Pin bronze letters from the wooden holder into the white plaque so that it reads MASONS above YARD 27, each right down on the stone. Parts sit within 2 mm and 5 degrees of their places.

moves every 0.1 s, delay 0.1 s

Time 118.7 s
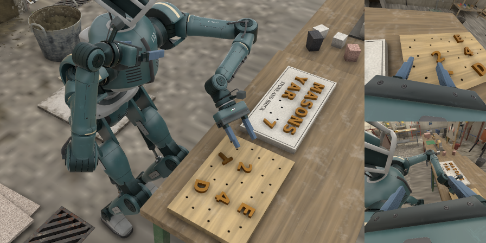C544 R476664492557538573581488443110e431715436 L554746474544556430415500447058e562705580

L460500459500506500500
L460499459500506500500
L459500459500506500500e475501460
L460500461500506500500e473498463
L461500461499506500500
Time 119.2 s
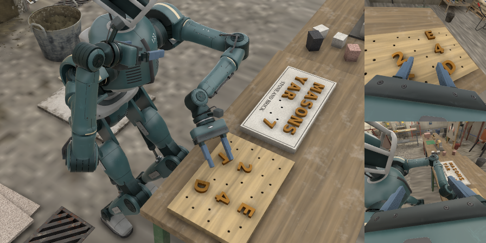C544 R476664492557538573581488443110e431715436 L534746455536557426410500456058e550706557

L469505469499505500500
L481511482500503500500
L493512493
hold
L500502500
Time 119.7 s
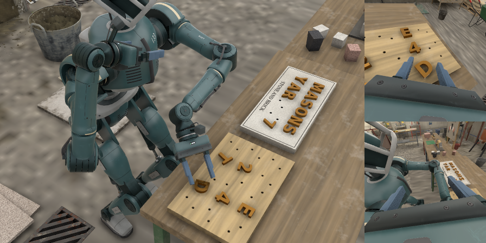C544 R476664492557538573581488443110e431715436 L518749439530557424407500463058e539709545

hold
hold
L500500500
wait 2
L501505500500500500504
L501510499
L501512499
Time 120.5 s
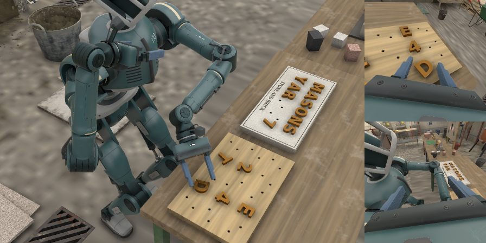C544 R476664492557538573581488443110e431715436 L518751439530557423407500463062e539709545

L500511500
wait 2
L500500500
hold
L500500500500499500460
L500500500500499500460
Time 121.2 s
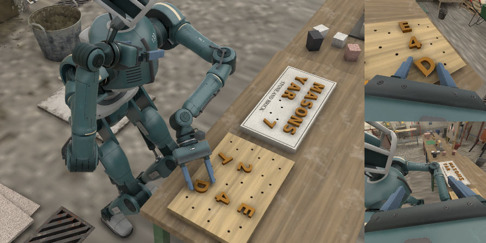C544 R476664492557538573581488443110e431715436 L518755439530557423407500463062e539712545

L500500500500500500460
L500500500500500500460
L500499500500500500490
L500492500500500500490
L501482500500500500490
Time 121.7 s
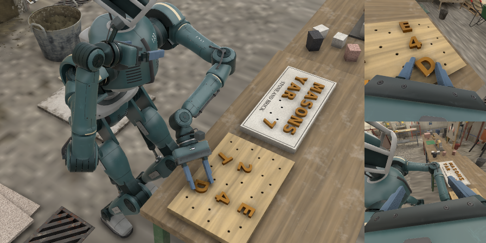C544 R476664492557538573581488443110e431715436 L518755439531557424407500462050e539712545

L503476503e503482503
L506475507500501500500e509482509
L516482520500502500500e520486521
L526491532500502500500
L532497539500503500500
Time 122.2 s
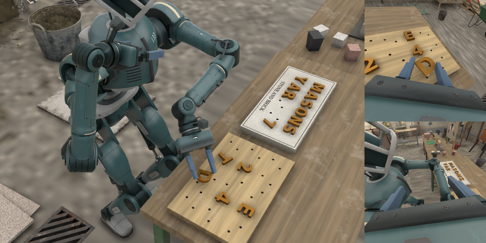C544 R476664492557538573581487443110e431715436 L521744443530557423407500464050e544705549

L533499541500503500500
L534500542500503500500
L534500542500503501500e524498551
L533500541501503501500e520495553
L534500542501503500500e515496552
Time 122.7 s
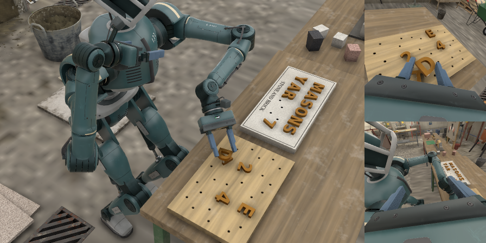C544 R476664492557538573581488443110e431715436 L537743462526556422405500468050e560704574

L533501541500503500500e511497553
L534500541500503500500e507497553
L533500541500504500500e502496551
L534500541500503500500e499495552
L533500540500503501500e495494547
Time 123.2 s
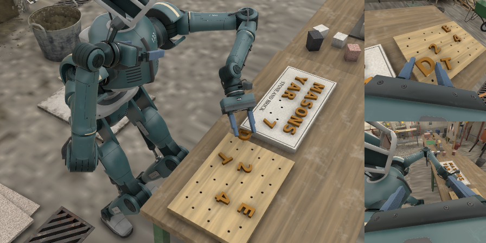C544 R476664492557538573581487443110e431715436 L558743487521556420403500475050e565702602

L534500541500503501500e492492546
L534500541500503500500e490495543
L534499541500503500500
L534500541501503500500
L534500541501503500500
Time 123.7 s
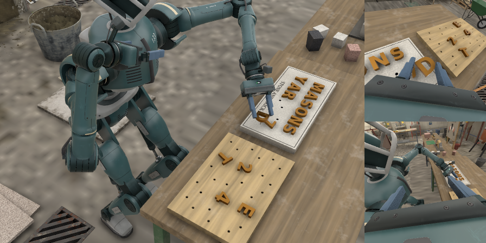C544 R476664492557538573581488443110e431715436 L576743509516556419402500480050e561699627

L533500540500504500500
L533500540500504500500
L531500538500503500500
L528501534500503500500
L519507523
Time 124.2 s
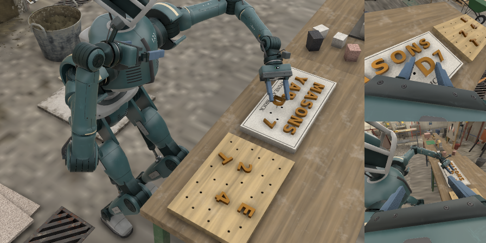C544 R476664492557538573581488443110e431715436 L594743530511557418401499486050e555705642

L511511512
L504509504
L501503501
hold
hold
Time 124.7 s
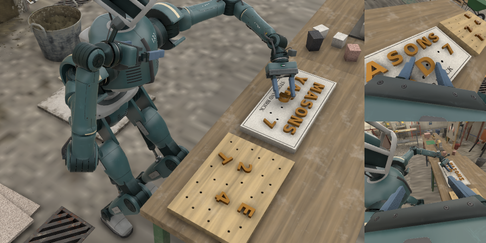C544 R476664492557538573581488443110e431715436 L600747537510557418401500488050e553707644

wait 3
L500501500
L500503500
L500505499
L500505499
L500505500
L500505500
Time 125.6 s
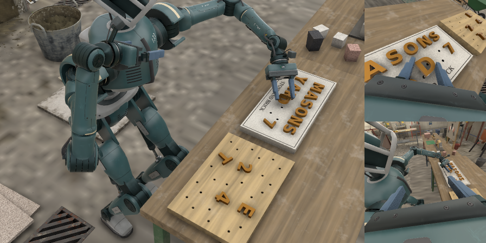C544 R476664492557538573581488443110e431715436 L600749537510557418401500488050e554708644

L500505500
L500505500
L500505500
L500506500
L500505500
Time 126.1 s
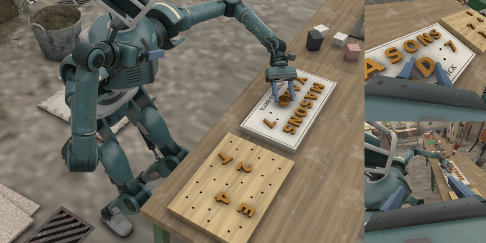C544 R476664492557538573581488443110e431715436 L600752537510556418401500488050e554709644

L500505500
L500504500
hold
hold
L500501500501500500510
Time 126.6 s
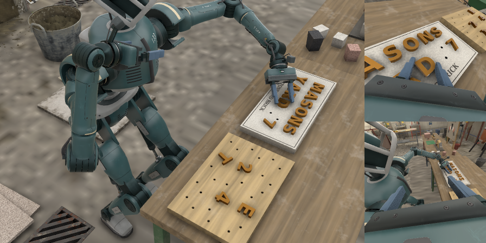C544 R476664492557538573581487443110e431715436 L600754537510556418401500488050e554709644

hold
hold
hold
L499495500
L499487500
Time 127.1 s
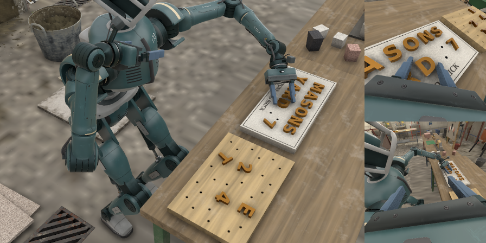C544 R476664492557538573581488443110e431715436 L600754537510557419401500488060e554709643

L496480493500502500500e500492498
L490480481500503500500e506491490
L482486468500505500500e510492482
L475494458500507500500e514493473
L472499453500507500500
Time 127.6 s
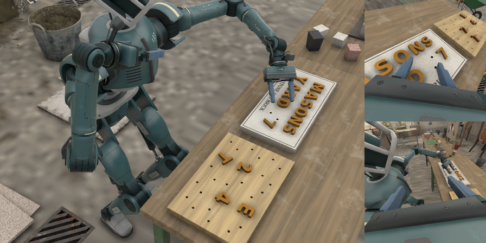C544 R476664492557538573581487443110e431715436 L594746527505557418400500493060e556706640

L472500451500507500500
L472500452500508500500
L472500452499508500500
L472500452499507500500
L472500452500507500500
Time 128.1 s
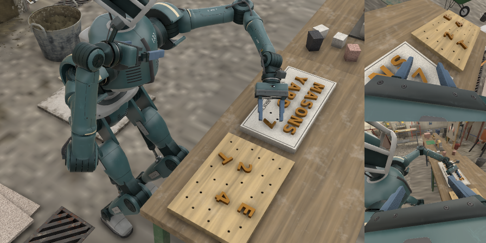C544 R476664492557538573581488443110e431715436 L579746501493556418400499508060e563704620

L472500452500507499500e504494456
L472500453500507499500
L473499453500508500500
L473499452500508500500
L473501453500507500500
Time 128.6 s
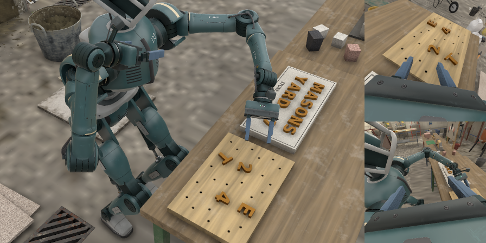C544 R476664492557538573581488443110e431715436 L563745475482557420402499522060e565703596

L473500455500506500500
L479504464499505500500
L488511479499503499500
L496512491
L499506498500501500500
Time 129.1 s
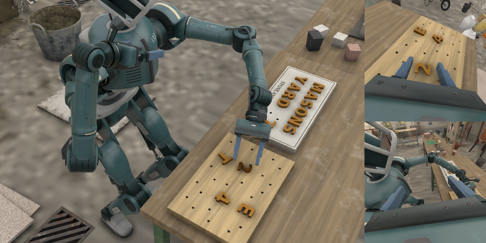C544 R476664492557538573581488443110e431715436 L553748458475556421405499530060e560708575

hold
hold
hold
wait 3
L500503499500500500493
L500506498
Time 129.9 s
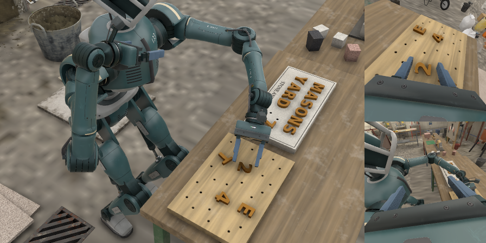C544 R476664492557538573581488443110e431715436 L553749457474556422405499531060e560709574

L500508498
L500508499
L499508500
L500508500
L500505500
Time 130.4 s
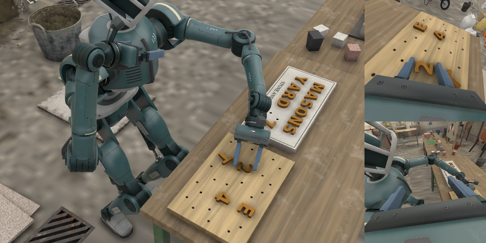C544 R476664492557538573581488443110e431715436 L553754457474556422405500531053e559711574

hold
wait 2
L500500500500500500460
L500500500500500500460
L500500500500500500460
L500500500500500500460
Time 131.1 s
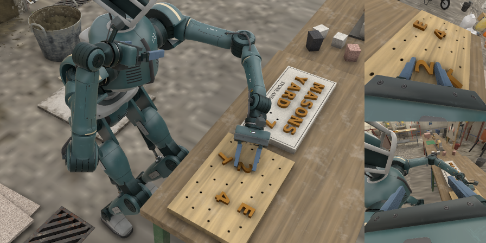C544 R476664492557538573581488443110e431715436 L553754457474556422405499531044e559712573

L500498500500500500490
L500491500500500500490
L500483501500500500490
L501476504
L505475509500501500500
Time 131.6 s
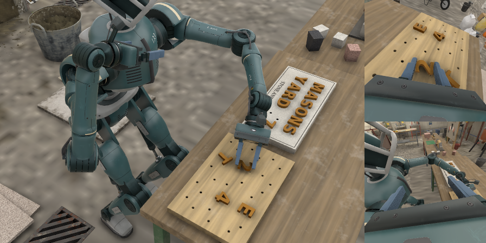C544 R476664492557538573581488443110e431715436 L553751457474556422405499531043e560710574

L513482523500503500500
L520492537500505500500e510501532
L524498545500506501500e510505538
L524499546500506501500
L524501547500506500500
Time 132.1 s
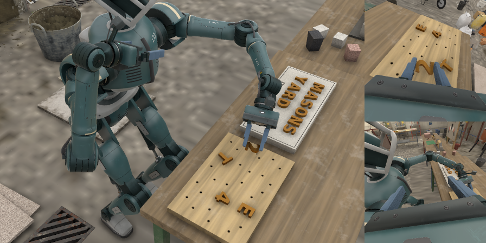C544 R476664492557538573581487443110e431715436 L561743471469556423407500537043e564708587

L525500548500506500500
L525500548500506500500
L525500547500506501500
L525500546501506501500
L525500546501506500500
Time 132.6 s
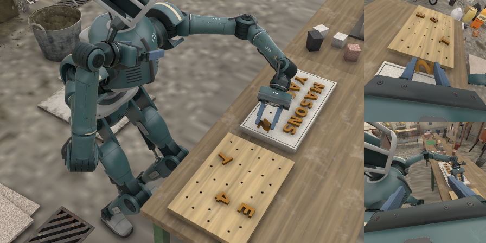C544 R476664492557538573581488443110e431715436 L574743497461556427411500546043e565712605

L524500544500506500500
L521502540500505500500e498499516
L515507527500504500500
L508511514
L503509505
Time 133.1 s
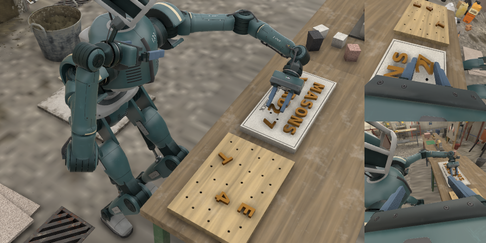C544 R476664492557538573581487443110e431715436 L586744518455556431416500555043e564713615

L501503501501500500500
hold
hold
hold
hold
hold
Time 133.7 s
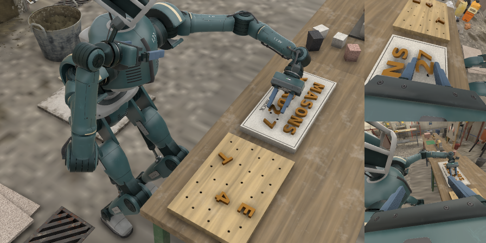C544 R476664492557538573581488443110e431715436 L586747519454557431417499555043e564714615

L499501500
L499503499
L500505499
L500506499
L500506499500499500500
L500505500
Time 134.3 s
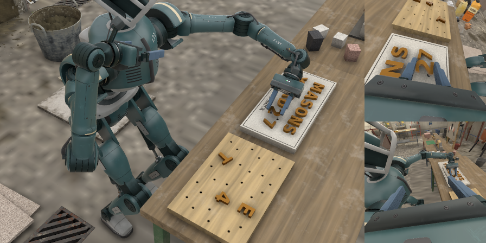C544 R476664492557538573581488443110e431715436 L586749519454556431417499555043e564715614

L500505500
L500506500
L500506500
L500505500
L500505500
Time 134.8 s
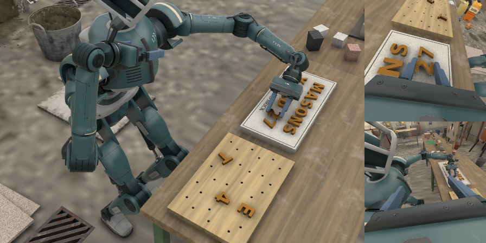C544 R476664492557538573581488443110e431715436 L586752519455557431416499554043e564716615

L500506500
L500504500
hold
hold
L500502500500500500510
hold
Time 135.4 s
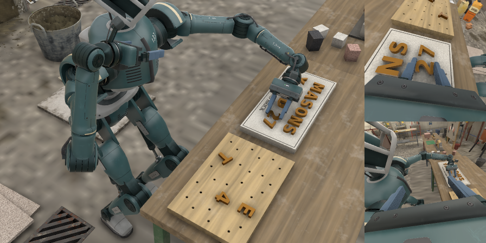C544 R476664492557538573581487443110e431715436 L586754519455556431416500555043e564717615

hold
hold
L499496500
L500488500
L501479501
L503474502
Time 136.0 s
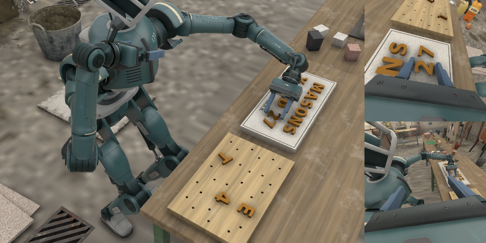C544 R476664492557538573581488443110e431715436 L586752519455556431416499555053e564716615

L508471505
L514467510
L520465514
L525465516501500500500
L526467516
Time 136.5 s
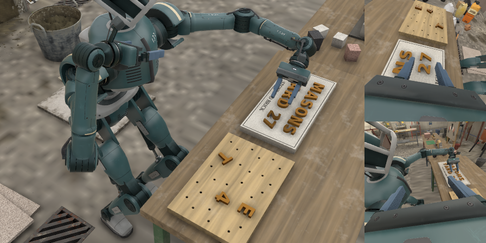C544 R476664492557538573581488443110e431715436 L592736523455556431416500555053e565710614

L524469516
L520474514
L515481510
L508490505
L503496501
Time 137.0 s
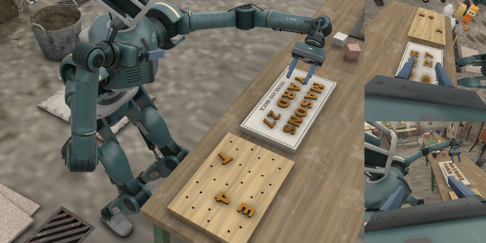C544 R476664492557538573581487443110e431715436 L603721530454557431416499555053e565703606

hold
L500500500
hold
hold
hold
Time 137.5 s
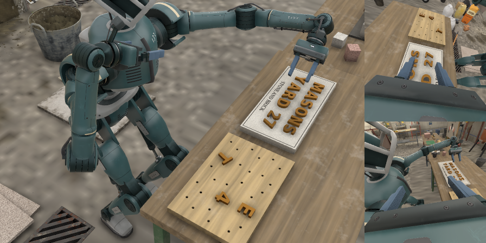C544 R476664492557538573581488443110e431715436 L604720531454557431416499555053e565702605

hold
hold
hold
hold
hold
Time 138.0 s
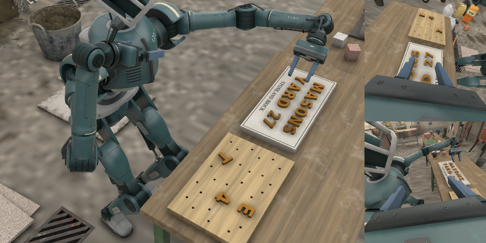C544 R476664492557538573581488443110e431715436 L604720531454557431416499555053e565702605

done
